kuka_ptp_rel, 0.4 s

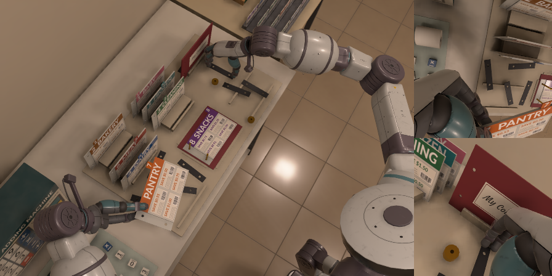R joints 109 56 -65 96 66 -68 27, 862 -316 28, 0 0 -100, 98 20 0, 83, tips 21 7 153, 30 109 155, 6 113 154. L joints 117 59 -59 85 126 -111 90, 677 308 214, -57 -79 -23, -23 -12 97, 0, tips 21 -47 153, 30 -67 155, 6 -68 155. Torso joints 281. Base. Camera 413 494 1386, 20 -37 -91, -76 -64 9

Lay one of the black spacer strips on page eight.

R: PTP_REL {A1 1.35, A2 -0.05, A3 0.23, A4 0.50, A5 0.69, A6 -1.54, A7 0.27}
R: GRIP(68.3)
L: PTP_REL {A1 -0.23, A2 0.19, A3 -0.02, A4 0.21, A5 0.00, A6 0.17, A7 -0.12}
SET_torso({t1 2.1})
